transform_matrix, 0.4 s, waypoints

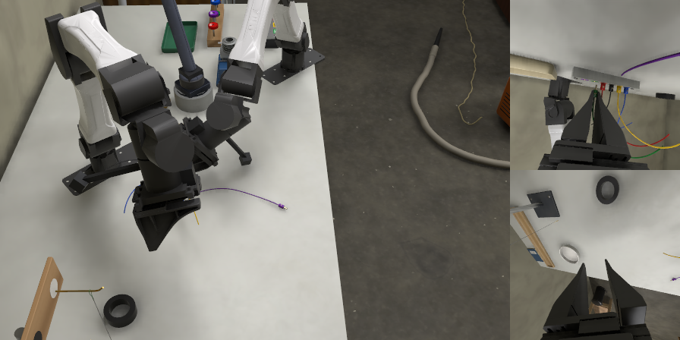R 455 -396 1000, 37 -9 -93, -76 55 -35, 34. L 231 -194 840, -36 -76 -54, 89 -45 3, 6. Camera 974 -610 1701, -54 45 -72, 66 76 -2
right matrix: -0.542 -0.756 0.367 0.455 -0.830 0.550 -0.093 -0.396 -0.131 -0.355 -0.926 1.000; gripper: 0.034
left matrix: 0.269 0.892 -0.362 0.231 0.470 -0.450 -0.759 -0.194 -0.841 0.034 -0.540 0.840; gripper: 0.006

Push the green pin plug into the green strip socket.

left matrix: 0.266 0.895 -0.358 0.231 0.478 -0.445 -0.757 -0.191 -0.837 0.030 -0.546 0.843; gripper: 0.000
